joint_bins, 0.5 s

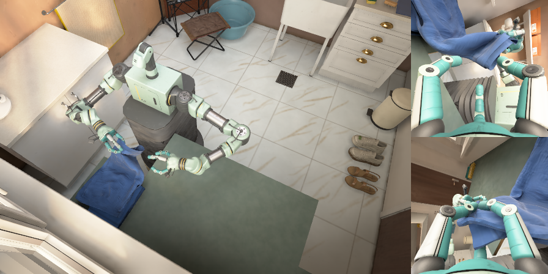R joints 66 27 -48 124 -126 62 4, 450 86 1030, 24 93 -26, -19 -22 -96, 4, tips 0 -11 145, 10 1 143, -6 8 142. L joints 90 88 -97 120 -26 49 -89, 399 237 966, 26 -95 -19, 22 -14 97, 74, tips 0 45 146, 39 -22 147, -39 -23 146. Torso joints 221. Base. Camera 755 736 2183, -43 -24 -87, -48 88 0

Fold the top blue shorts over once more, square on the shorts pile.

128 117 132 123 91 140 168 40 128 128 128 128 128 128 128 128 128 139 131 136 140 99 106 183 133 128 128 128 128 128 128 128 128 128 128 128 128 128
